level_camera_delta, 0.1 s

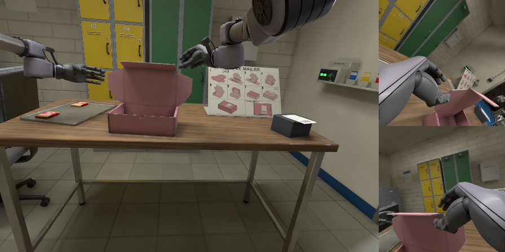R -25 23 800, -79 48 36, 8 -51 86, 30, tips 15 24 124, 23 70 125, 5 69 125, -13 70 122, -33 70 109. L -382 93 876, 99 13 -4, -4 -1 -100, 30, tips 15 -25 124, 22 -69 125, 5 -70 125, -13 -70 122, -33 -71 109. Base. Camera 1097, 2 33 94, 100 -6 0

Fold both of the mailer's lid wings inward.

R532517528479492519501t500500500i500500500m500500500r500499500l500500500 L501500499499499500499t500500500i500500500m500500500r500499500l500500500
